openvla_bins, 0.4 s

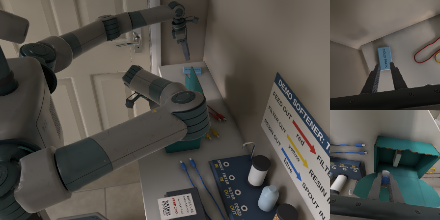R 50 27 1173, 58 52 63, -18 -67 72, 19. L 118 -284 1586, 26 72 65, -5 68 -73, 32. Base. Camera 978, 0 -73 -68

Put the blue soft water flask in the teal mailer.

132 138 139 128 129 127 34 132 138 137 130 128 128 143 128 128 128
